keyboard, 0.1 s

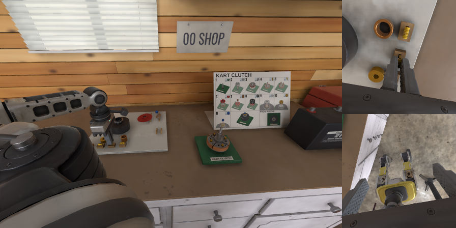R 285 16 15, 0 100 0, 64 0 -77, 110. L -265 401 407, 0 100 0, 6 0 -100, 6. Base. Head 50 33. Camera 449, 0 54 84, 100 0 0

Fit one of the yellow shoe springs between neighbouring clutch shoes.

L> r7 x6
